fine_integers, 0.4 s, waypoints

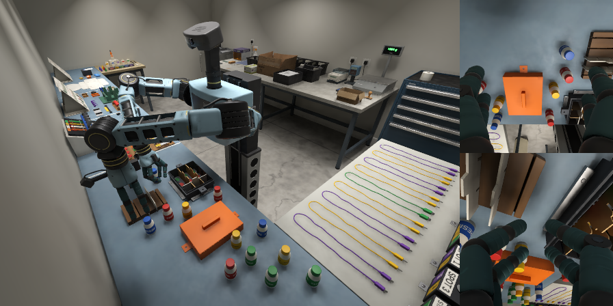R 385 -9 129, -13 27 -95, -91 -42 0, 20, tips 19 -18 130, 19 18 131, -19 18 131, -19 -17 131. L 534 246 305, 0 0 -100, 0 -100 0, 112, tips 19 66 131, 19 -66 131, -19 -66 131, -19 66 131. Base. Camera 563 776 768, -49 -65 -57, -79 62 -3
38528,-930,12926,-24940,15870,3850,1975,1882,-1819,13038,1857,1776,13086,-1857,1792,13077,-1857,-1749,13052,53404,24597,30497,31406,4,-3,11170,1857,6608,13105,1857,-6612,13102,-1857,-6612,13102,-1857,6611,13102,0,0,0

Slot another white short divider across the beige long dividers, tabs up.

44457,-3185,10512,-20771,20453,3209,2016,1885,-1871,13033,1857,1797,13094,-1857,1890,13077,-1857,-1756,13047,53425,24615,30469,31409,-5,10,11170,1857,6608,13105,1857,-6612,13102,-1857,-6612,13102,-1857,6611,13102,-5,6,0
